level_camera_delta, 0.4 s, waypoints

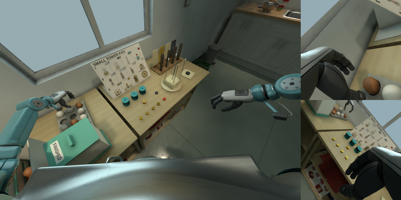R 336 422 249, -2 100 3, -89 -3 46, 25, tips 15 27 125, 21 67 125, 5 67 125. L -541 563 382, -2 98 19, 8 19 -98, 53, tips 15 -13 124, 22 -80 125, 4 -81 125. Base. Head -3 55. Camera 674, 0 82 58, 100 0 0

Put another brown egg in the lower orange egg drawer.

R500500500500500500501t500500499i500500500m500500500 L504533516501504500499t500500499i500500500m500500500
